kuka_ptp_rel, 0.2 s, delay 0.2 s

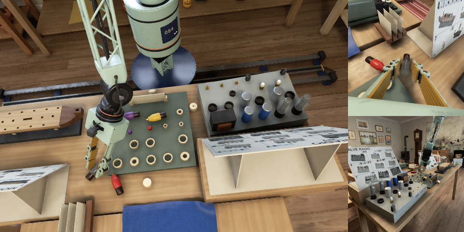R joints 48 46 113 -124 26 154, 536 -741 31, 10 -64 -76, -99 -15 0, 42. Torso joints 11. Base. Camera 963 -644 880, -39 27 -88, 68 73 -8

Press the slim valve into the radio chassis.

PTP_REL {A1 -0.01, A2 -0.02, A3 -0.04, A4 0.28, A5 -0.10, A6 -0.30}
GRIP(0.0)
